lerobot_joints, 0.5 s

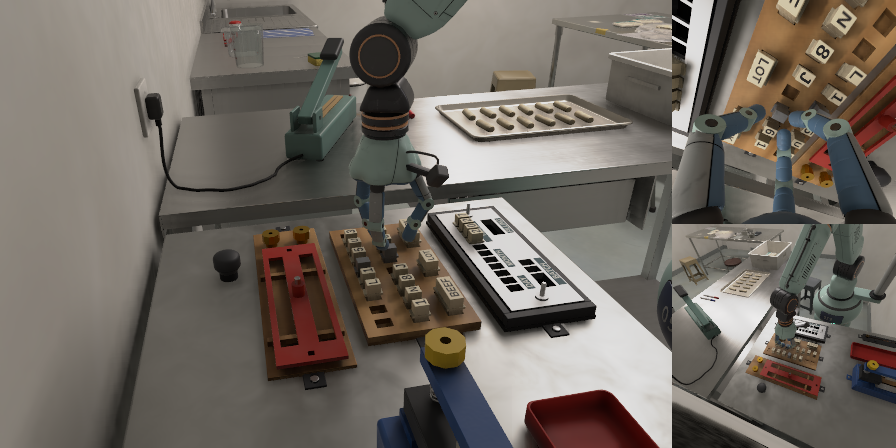R joints 17 27 106 3 41 -25, 448 -141 50, -1 0 -100, 99 10 -1, 26, tips 0 -33 147, 13 7 146, -13 8 146. Torso joints 289. Base. Camera 560 527 420, -6 -89 -46, -100 8 -3
{"j1.pos": 16.9, "j2.pos": 27.2, "j3.pos": 105.8, "j4.pos": 2.9, "j5.pos": 41.0, "j6.pos": -24.8, "grip.pos": 18, "thumb_x.pos": 0.0, "thumb_y.pos": -32.6, "thumb_z.pos": 147.0, "index_x.pos": 13.5, "index_y.pos": 7.4, "index_z.pos": 146.4, "middle_x.pos": -13.1, "middle_y.pos": 7.6, "middle_z.pos": 146.2, "t1.pos": 288.7, "forward.pos": 0.0, "left.pos": 0.0, "turn_left.pos": 0.0}

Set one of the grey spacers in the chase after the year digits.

{"j1.pos": 16.8, "j2.pos": 29.5, "j3.pos": 105.5, "j4.pos": 3.3, "j5.pos": 38.4, "j6.pos": -25.2, "grip.pos": 19, "thumb_x.pos": 0.0, "thumb_y.pos": -32.6, "thumb_z.pos": 147.1, "index_x.pos": 13.2, "index_y.pos": 8.2, "index_z.pos": 146.4, "middle_x.pos": -13.0, "middle_y.pos": 7.6, "middle_z.pos": 146.2, "t1.pos": 288.7, "forward.pos": 0.0, "left.pos": 0.0, "turn_left.pos": 0.0}
